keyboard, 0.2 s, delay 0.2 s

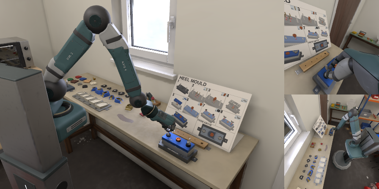R 120 577 819, 18 91 37, 90 0 -44, 4, tips 16 33 125, 16 60 126, 7 44 67. Base. Camera 682, -1 43 90, 100 2 0

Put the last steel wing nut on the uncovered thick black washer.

> f3 x4
